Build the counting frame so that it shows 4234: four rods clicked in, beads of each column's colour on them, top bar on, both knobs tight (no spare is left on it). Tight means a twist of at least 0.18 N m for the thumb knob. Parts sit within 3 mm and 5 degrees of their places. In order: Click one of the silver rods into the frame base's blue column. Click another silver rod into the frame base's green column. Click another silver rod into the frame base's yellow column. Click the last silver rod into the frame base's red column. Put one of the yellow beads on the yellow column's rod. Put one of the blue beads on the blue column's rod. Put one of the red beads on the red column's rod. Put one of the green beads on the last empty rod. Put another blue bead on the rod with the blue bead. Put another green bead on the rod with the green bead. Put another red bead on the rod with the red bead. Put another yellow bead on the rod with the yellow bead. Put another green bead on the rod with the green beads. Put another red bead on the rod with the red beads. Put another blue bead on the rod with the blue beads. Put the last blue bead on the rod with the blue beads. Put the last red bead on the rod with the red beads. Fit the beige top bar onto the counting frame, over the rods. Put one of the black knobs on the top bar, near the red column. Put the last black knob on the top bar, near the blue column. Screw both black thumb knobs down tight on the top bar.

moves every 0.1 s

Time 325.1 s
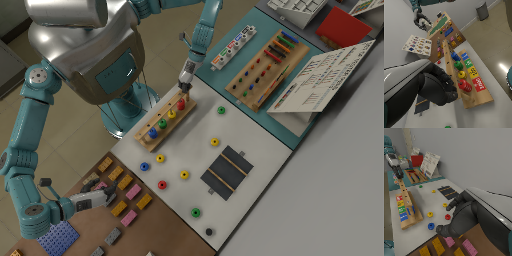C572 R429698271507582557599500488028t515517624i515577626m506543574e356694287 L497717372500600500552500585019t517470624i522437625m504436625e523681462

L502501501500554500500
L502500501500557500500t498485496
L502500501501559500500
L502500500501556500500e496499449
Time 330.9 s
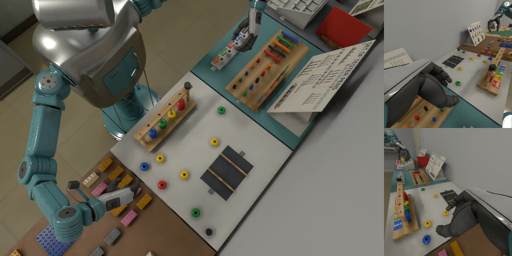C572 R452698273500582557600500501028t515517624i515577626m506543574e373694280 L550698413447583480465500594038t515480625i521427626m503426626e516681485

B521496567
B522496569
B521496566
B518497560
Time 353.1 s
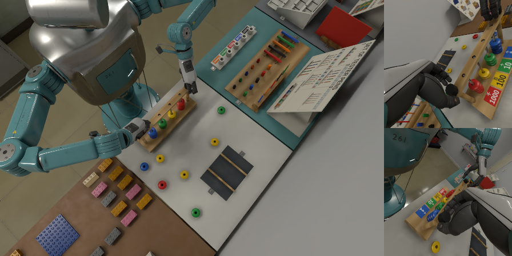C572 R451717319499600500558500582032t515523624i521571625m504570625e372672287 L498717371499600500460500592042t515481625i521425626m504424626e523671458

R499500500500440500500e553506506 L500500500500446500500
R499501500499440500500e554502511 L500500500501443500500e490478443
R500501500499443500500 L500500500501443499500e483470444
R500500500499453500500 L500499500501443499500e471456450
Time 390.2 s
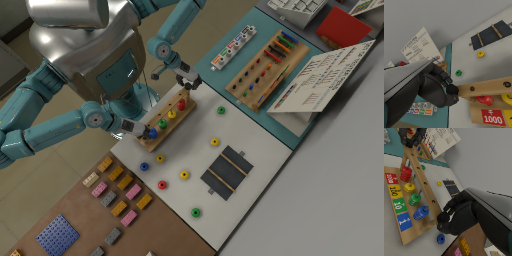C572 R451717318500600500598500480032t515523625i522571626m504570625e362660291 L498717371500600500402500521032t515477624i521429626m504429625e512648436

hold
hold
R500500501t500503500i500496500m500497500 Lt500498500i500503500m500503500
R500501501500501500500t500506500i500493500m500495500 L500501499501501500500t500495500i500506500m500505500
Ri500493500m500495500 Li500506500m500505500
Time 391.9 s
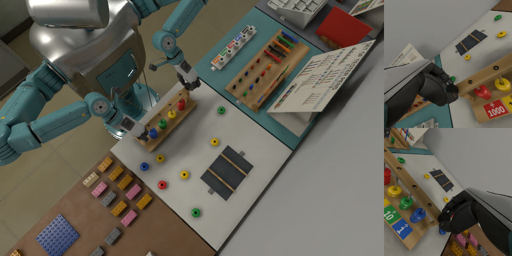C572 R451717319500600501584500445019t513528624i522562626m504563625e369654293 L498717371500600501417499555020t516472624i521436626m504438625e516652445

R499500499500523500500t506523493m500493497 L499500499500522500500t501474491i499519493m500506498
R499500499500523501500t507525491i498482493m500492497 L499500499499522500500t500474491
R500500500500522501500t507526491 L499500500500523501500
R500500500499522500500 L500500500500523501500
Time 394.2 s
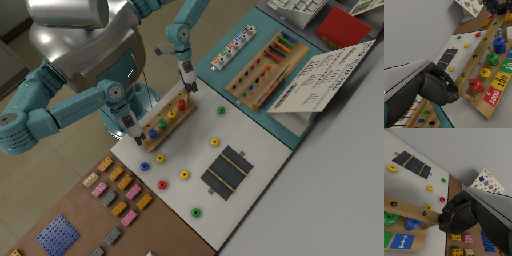C572 R451717319500600500544501410025t512526624i523565626m504566626e384647299 L498717371500600501456500590024t518473625i522433626m503435625e519660459

Rt502495500i499511499m500506500 Lt498507500i499493499m501491500
Rt502497500i498508499 Lt498504500i499496499m501494500
Rt502500500i499501500 Lt498501500
hold
Rm501501500
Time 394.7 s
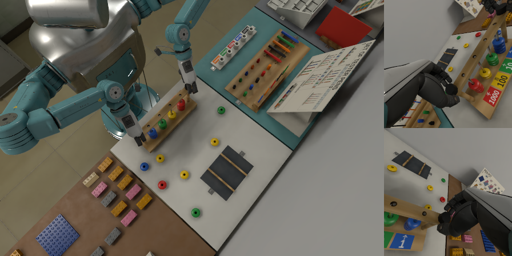C572 R451717319500600501544501410036t515521624i521573625m504572625e384647299 L498717371500600501456500590037t516479625i521427625m504427625e519660459

hold
Lt500499500
hold
R500500500500498500500t501502500i500498500m500499500 L500500500500499500500t500497500i500501500m500501500
R500500500500495500500t501510499i500493499m500496499 L500500500500496500500t500490498i500505499m500503499
R500500500500489500500t500502500i500498500m500499500 L500499500500489500500t500497499i500501500m500501500
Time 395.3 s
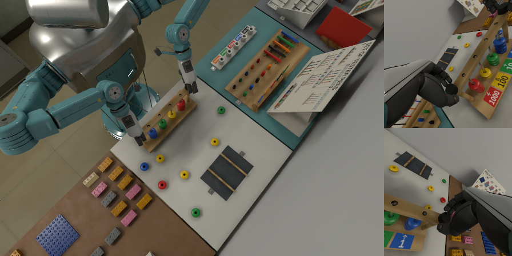C572 R451717319500600500547500412032t515524624i521570625m504571625e383647299 L498717371500600501454500589033t516476624i521429625m504428625e519660458

R500500500500482500500t501509498i500494499m500496499 L500499500499481500500t500491498i500505499m500503499e496488487
R500499499500474500500t500497500i500502500m499500500 L501499499499473500500t500504501i500500501m500501501
R500499499500467500500 L501499499500467500500
R500500499500467499500t499495501m500501500e468516489 L501499498500467500500t500506501
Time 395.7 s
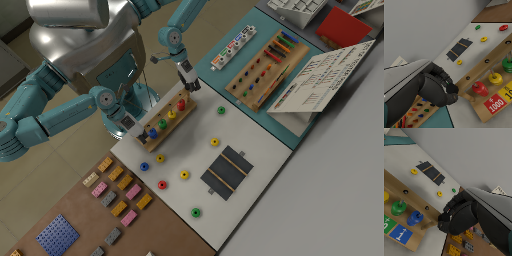C572 R451717319499600500575501434029t516525624i521569625m504569625e373652294 L498717371500600500425500566030t515475624i521430625m504430625e517654450

R500500499500472499500 L500500499501472500500t500503500i500499500
R500499500500482500500t500499500 L500500501501481500500t500501500
R500500500500492500500
Rt500501500
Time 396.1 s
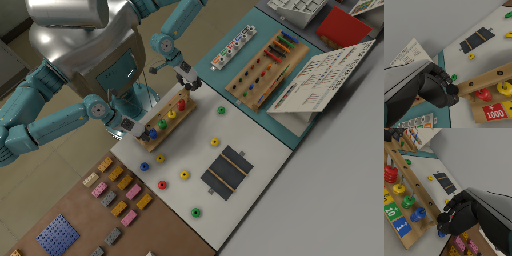C572 R451717319500600500591500458032t515523624i521570625m504570625e366656292 L498717371500600500409500542033t515477624i521430626m504430626e515651441

hold
hold
R499500500t500505500i500496500m500496500 L500500499t500495500i500506500m500506500
R499500501501501500500
Ri500496500m500496500 L500500499499501499500t500495500i500506500m500506500
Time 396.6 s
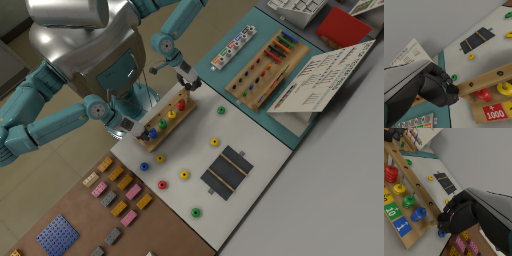C572 R450717319500600500590500457026t515526624i521567625m504567625e366656292 L498717371500600500409500542025t515474624i521434626m504434626e514651441

Rt500499500i500496500m500496500 Lt499500500i500506500m500506500
R500500500500501500500i500496500m500496500 L501501500500501500500t500501500i500506500m500506500
Ri500501500m500496500 Lt500498499i500502499m500501499
R500500500500501500500m500498500 L500501500500501500500t501487497i499506498m500502498
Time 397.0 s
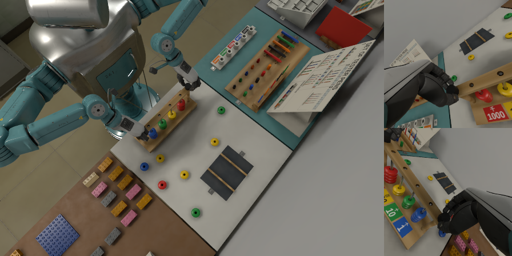C572 R451717319500600501590500456024t515525624i521565625m504563625e366656292 L499717370500600500410500544022t515475625i522438626m504439626e515651441

R500500500500501500500t501510498i500494498m500498499 L499500500500502500500t502477493i499511495m500505497
R500500500500503500500t501518496i499488497m500496498 L500500500500504500500t503472491i499516494m501508497
R500501500500507500500t501512497i500492498m500497498 L500500500500506500500
R500500500500513500500t501513497i499492498m500496499 L500500500500512500500e502502512
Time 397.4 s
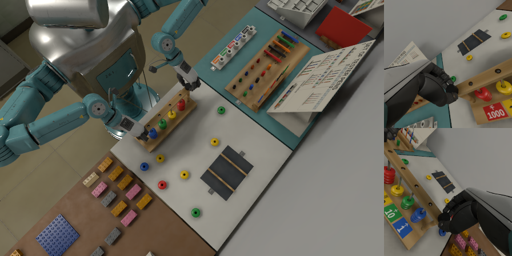C572 R451717319500600501588500452021t515528624i521564625m504563625e367656292 L498717371500600500412500548019t516472624i521438625m504439625e515652443

R500500500500518500500t502515496i499490497m500495498 L500500500500518500500i499516494m500508496
R500500500500520500500t504518495i499488497m500494498 L500500500500521500500t500475491
R500500499500521501500t505521493i499487496m500493497e520486509 L500500500500521500500
R500500499500522501500t507523492i499486495m500492496 L499500499500521500500
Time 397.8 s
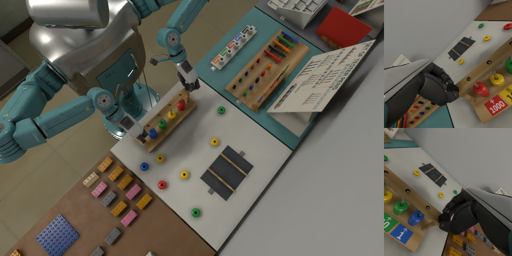C572 R451717319501600501574500432020t511528624i521563625m504564625e374651295 L498717371500600500427500568018t520471624i522437625m504440625e517655451

R500500499499522500500t508525491m500491496 L499500500500522500500
R499500499499521500500 L500500500500522500500t494476491i499518493m501507497
R498500498500520501500t506523492m501490496 L500500500500520500500
R498500498500513501500 L499500500500513500500e501504511
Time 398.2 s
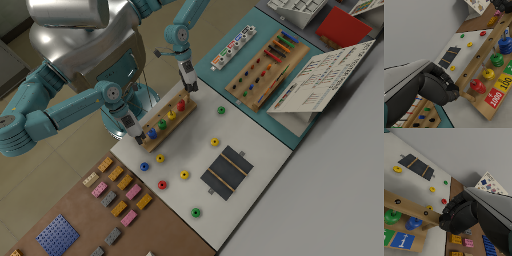C572 R451717319500600500550500413019t513529624i521561624m503565625e383647298 L498717370501600500450500587017t521470624i522436625m504440624e519660458

R499500499 Lt492477491i498519493
R499500499500502500500t508524492i499489496
Lt490477492
hold
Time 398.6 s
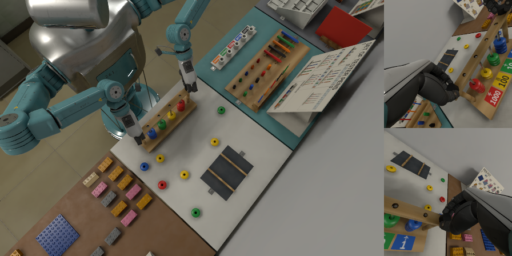C572 R451717319500600501543500410019t512529624i521560624m504565625e384647299 L498717370501600499457501590018t521470624i521436625m503440625e519660459

Rt507518494i500492497m500492497 Lt493483494i500515495m501505498
Rt502506499i500497499m500497499 Lt497494499i500505499m500502500
Rt500499500i500501500m500501500 Lt500501500i500499500m500499500
Rt500499500i499502500m500501500 Lt500501500
Rt501499500i499502500m500502500 Lt499502500i500499500m500498500
Rt501499500i500503500m500502500 L500500500t499502500i500499500m500497500
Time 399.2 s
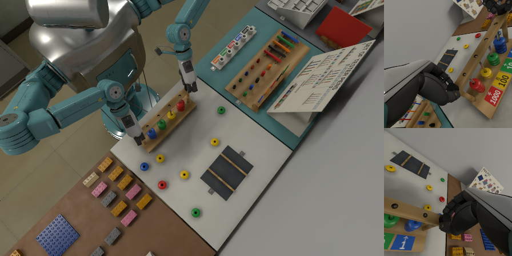C572 R451717319500600501542500409023t511526624i521562624m504566625e384647299 L498717370501600500457501590022t522472624i521433626m503438625e519660459

Rt501495500i500506500m500506500 Lt498506500i500495500m500492500
Rt502494500i500509501m500505500 Lt496508500i500493499m501489500
Rt503496500i500507501 Lt495505500i500495499m501492500
Lt495502500i500498500m501497500
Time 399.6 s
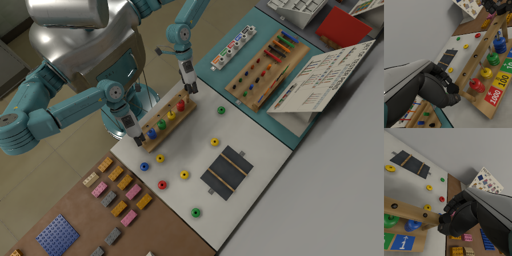C572 R450717319500600501542500409035t513521624i521571625m504572625e384647299 L498717370501600500457500590036t519479624i521427625m504428625e519660459

hold
Ri500501500 Li500501500
hold
hold
R500494500t500495500i500506500m500506500 L500494500t499506500i500494500m500494500
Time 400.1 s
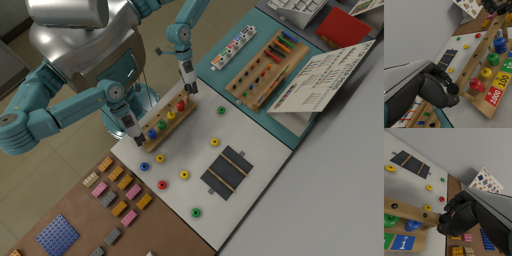C572 R450717319500600501542501409037t515521624i521572625m504572625e384647299 L498717370501600500457500590036t516479624i521428625m504428625e519660459

R499487499t500489500i500511500m500512500 L500487501t499511500i500488500m500488500
R497478498i500511500m500511500 L502478503t500511500
R495471495e483490504 L505471505t500507500
R489467487e472491502 L512467512
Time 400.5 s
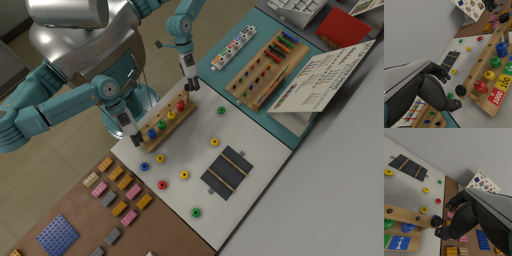C572 R449708318500600501542500409058t515511624i521583625m504583625e379644300 L499708372501600500457501590058t515490624i521416625m504417625e517657462

R482466480 L519466519
R477467477 L522467524
R477469476e465510494 L523469524
R480473479e473514492 L521473521
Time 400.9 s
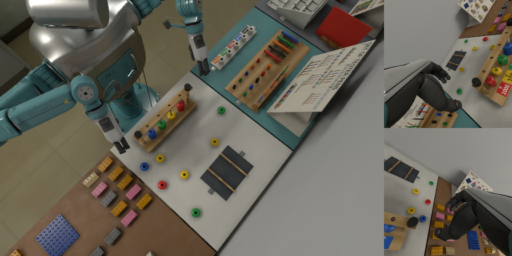C572 R440693307501600501542501409059t515510624i521584625m504584625e364645298 L509693382500600499457501591060t515491624i521416625m504416625e515659473

R484479482 L517478517
R488485487 L512485513
R492490492 L508491509
R496495496 L504495504500500500500
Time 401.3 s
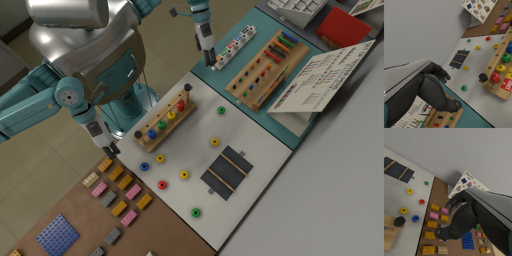C572 R435687303500600501542501409059t515510624i521584625m504584625e357649297 L514687387501600499458501591060t515491624i521416625m504416625e514660478

hold
hold
hold
hold
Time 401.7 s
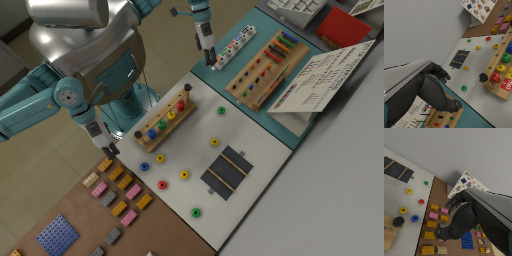C572 R435687302500600501542501409059t515510624i521584625m504584625e357649297 L514687387500600500458501591060t515491624i521416625m504416625e514660478

hold
hold
hold
hold
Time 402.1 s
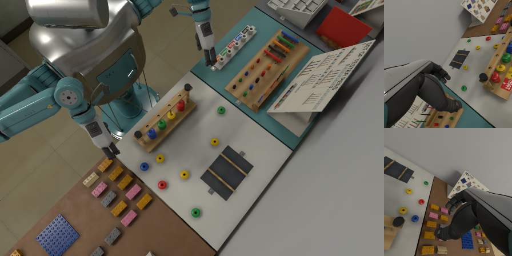C572 R435687302500600501542501409059t515510624i521584625m504584625e357649297 L514687387500600500458501591060t515491624i521416625m504416625e514660478

done
